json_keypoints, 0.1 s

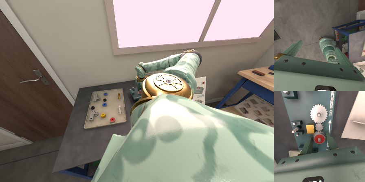R 184 -625 82, 0 0 -100, -76 65 0, 45. L 466 334 424, 1 0 -100, 0 -100 0, 110. Base. Head -74 42. Camera 67 -80 597, 20 -71 -67, -96 -27 0
{"right": {"points": [184.1, -625.6, 201.9, 209.1, -646.2, 81.9, 159.9, -604.2, 81.9]}, "left": {"points": [465.7, 334.0, 544.3, 466.4, 269.1, 424.2, 466.3, 399.1, 424.3]}, "base": [0.0, 0.0, 0.000], "head": [-1.300, 0.739]}

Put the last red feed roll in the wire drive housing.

{"right": {"points": [184.2, -625.8, 207.2, 209.3, -646.3, 87.2, 160.0, -604.2, 87.2]}, "left": {"points": [465.8, 334.0, 544.2, 466.5, 269.1, 424.2, 466.4, 399.1, 424.3]}, "base": [0.1, 0.0, 0.000]}
